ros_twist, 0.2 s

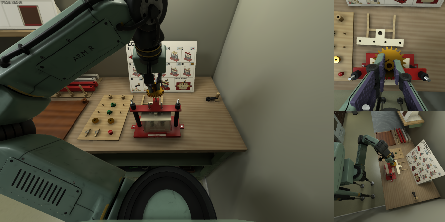R 583 46 228, 33 1 -94, 2 -100 -1, 14. Base. Head 0 48. Camera 235 0 474, 67 0 -74, 0 -100 0

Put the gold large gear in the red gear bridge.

twist: {linear: {x: 0.001, y: 0.000, z: -0.029}, angular: {x: 0.00, y: 0.00, z: 0.00}}
gripper: {position: 0.000}
cmd_vel: {linear: {x: 0.000, y: 0.000}, angular: {z: 0.00}}
head: {pan: 0.00, tilt: 0.00}
